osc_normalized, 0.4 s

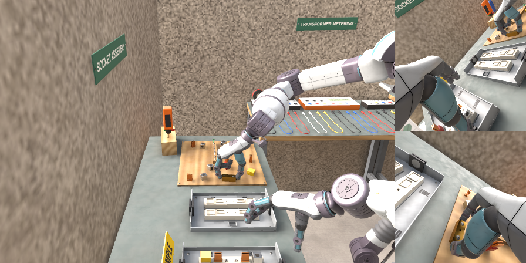R 679 -75 884, 0 0 -100, 100 1 0, 32, tips 22 21 153, 22 93 155, 9 54 89. L 557 345 971, 31 -4 -95, -84 45 -30, 119, tips 21 14 152, 30 -130 154, 6 -130 154. Base. Camera 698 1068 1592, 9 -91 -41, -100 -9 -1

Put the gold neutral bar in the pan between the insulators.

[-0.010, 0.250, 0.241, 0.002, 0.005, 0.036, 0.73, 0.004, 0.015, -0.003, -0.003, -0.006, -0.003, 0.000, 0.000, -0.025, 0.000, 0.000, 0.000, 0.000, 0.000, 0.000, -1.00, 0.000, 0.000, 0.000, 0.000, 0.000, 0.000, 0.000, 0.000, 0.000, 0.000, 0.000, 0.000]
